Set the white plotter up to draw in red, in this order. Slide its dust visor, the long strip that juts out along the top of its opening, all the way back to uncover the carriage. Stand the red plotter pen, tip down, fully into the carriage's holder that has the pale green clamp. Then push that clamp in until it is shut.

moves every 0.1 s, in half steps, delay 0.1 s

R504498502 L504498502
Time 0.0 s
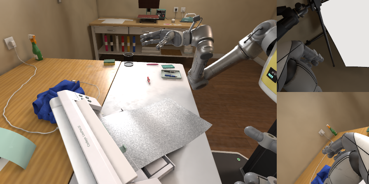C533 R513546425415520450449499586104t509490633i525612635m507613635r489613631e593614463 L539542284422484561559515580104t509510633i525388635m507387635r489387631e660552225

Ri499500500m500498500
Ri497500500m499479498r500489501
Ri494500500m498453484r499455493
Ri493500499m500441458r499437468
Rm501458454r500446443
Rm502482466r501475449
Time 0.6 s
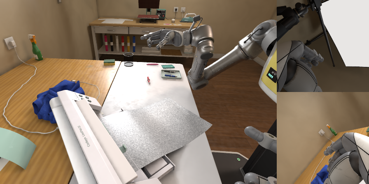C533 R513546425415520450449499586078t509490633i518612634m505556607r488557613e593614463 L539542284422484560559515580104t509510633i525388635m507387635r489387631e661552225

Rr501494476
Rm500498493r501499493
Rm500500495r501500497
hold
Rt500503501i499497501r500501498
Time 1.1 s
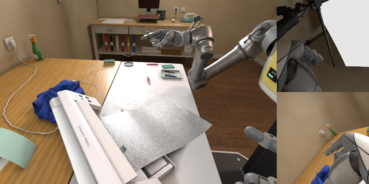C533 R513546425415520450449499586074t509490633i517612634m506547581r490543572e593614463 L539542284422484560559515580104t509510633i525388635m507387635r489387631e661552225

R493498487502496496500t501506501i499490502
R483498468507492492500t501509500i499487501
R470498443510486485500t502510500i500487500
R460500423516482479500t501510500i500489500e439454474
R455504412518480476500t501510500i500490500e437448470
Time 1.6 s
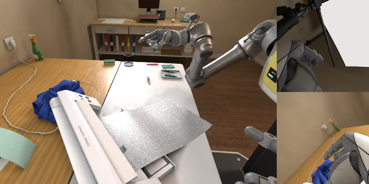C533 R509547416421529446443499582055t510501634i516597635m507548580r489544571e588610459 L539542284422484560559515580104t509510633i525388635m507387635r489387631e661552225

R454510409518478476500t502510500i500490500e444450465
R457518408517478477500t501510500i500489500e454456459
R461524408518480480500t501510500i500489500e459462457
R465532410518482480500t501510500i500489500e464462467
R466540411517482482500t501509500i500489500e465456485
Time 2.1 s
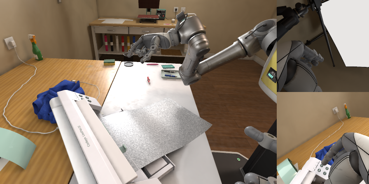C533 R496554389442555440428500570030t513517634i516579635m507547580r489544571e572596448 L539543284422484560559515580104t509510633i525388635m507387635r489387631e661552225

R469548415516484484500t501507500i500495500e473462483
R473556419515486485500t501508500i500495500e476464489
R479564422511488488500t501509500i500496500e482472488
R485570428510490490500t500503499i501493499e483472493
R489576432509492491500t500499500i500499500e487482486
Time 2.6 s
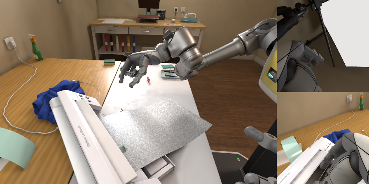C533 R489570368456569442421501561014t515529634i517570635m507547580r489544571e566587445 L539542284422484560559515580104t509510633i525388635m507387635r489387631e661552225

R491580436510492494500t500501500i500499500e487480486
R496588441507494495500e493492483
R499588447506496497500t501504500e504506472
R502576458505498498500t501509498i501490497m500500499r500500499e508518468
R503556470t500499500i499500500m500499500r500499500e508516473
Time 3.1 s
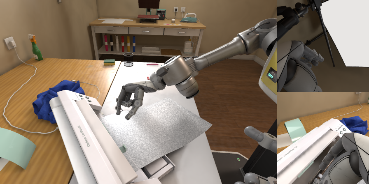C533 R488592353462575446418500558010t516532634i517568635m507547580r489544571e565586439 L539542284422484560559515580104t509510633i525388635m507387635r489387631e661552225

R504534484501500498500t500499500i499500500
Rt499497501i499506501m500500501
R502500501500500500500t500500501
Rr500501500
hold
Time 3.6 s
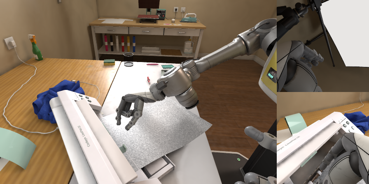C533 R488597351462576446418500558011t515531634i516569635m507547581r489543571e566588437 L539542284422484560559515580104t509510633i525388635m507387635r489387631e661552225

R492498498
R477498492
R465496485
R460498481
R461496479
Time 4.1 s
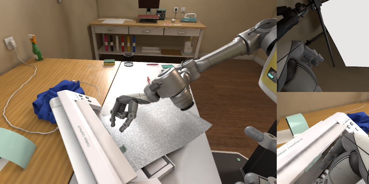C533 R482597348462576446418500558011t515531635i516569635m507547581r489544571e565586434 L539542284422484560559515580104t509510633i525388635m507387635r489387631e661552225

R466498479
R470496479i500500501
R470498479
R476496482
R483498489i500501500e494480481
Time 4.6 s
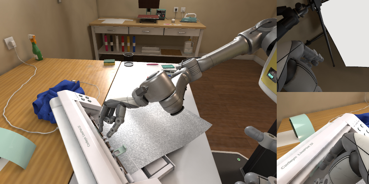C533 R472597342462576446418500558011t515531635i517569636m507547581r489544571e563580424 L539542284422484560559515580104t509510633i525388635m507387635r489387631e660552225

R491498495e494486490
Re498494495
hold
Ri499502501
Ri499503501 L502498501
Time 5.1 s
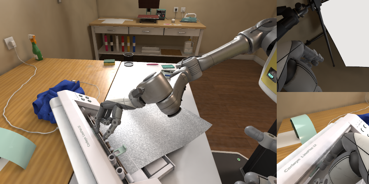C533 R471597341462576447418500558010t515531635i517568635m507547581r489544571e562578424 L539542284422484561559515580104t509510633i525388635m507387635r489387631e661552225

R515488510
R531478523
R545474552499494497500i500500499
R550476580498488492500
R539492603498480487500e508518611
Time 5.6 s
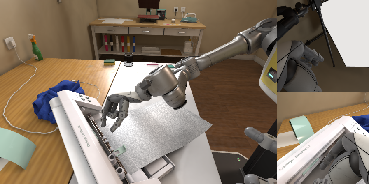C533 R477593348464576445417501556011t515531635i516570635m507547581r489544571e562581430 L539542283422484561559515580104t509510633i525388635m507387635r489387631e660552225

R522508610497476485500e511510618
R513518614496474482500e519506620
R513520614495472484500e525502614
R514520617494474485500
R516520618496476486500
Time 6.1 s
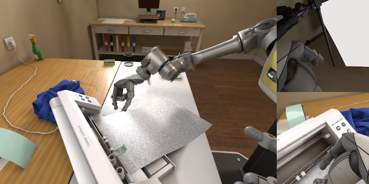C533 R484597379489577437408515535011t515531635i516569635m507547581r489544571e569584466 L539542284422484561559515580104t509510633i525388635m507387635r489387631e661552225

R515520615495478488500
R516520613494478490500
R518522614495480493500
R518522614497482494500e542482582
R519522615496482495500e544478578
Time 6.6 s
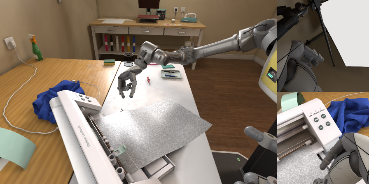C533 R489603407507574433404524517011t515531635i516569635m507547581r489544571e580583489 L539542284422484561559515580104t509510633i525388635m507387635r489387631e661552225

R520520613495484497500
R520522613496486498500
R518522613496486498500
R521522612497488501500
R522522610496490503500
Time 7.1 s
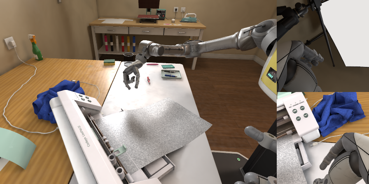C533 R494608436516571432403525503011t515531635i516569635m507547581r489544571e592579505 L539542284422484561559515580104t509510633i525388635m507387635r489387631e661552225

R524522611497490505500
R524522611497490505500
R525524609499492506500
R525524609498492508500 L502498501
R526522607499494511500
